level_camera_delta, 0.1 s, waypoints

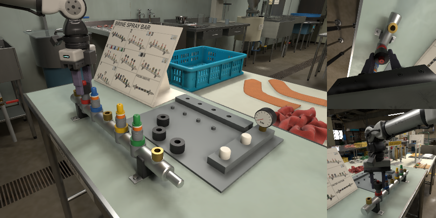R -238 240 619, 0 100 -1, 23 1 97, 37. Base. Camera 351, 0 45 89, 100 -1 0

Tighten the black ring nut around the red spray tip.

R500500501500575499487 B500500500
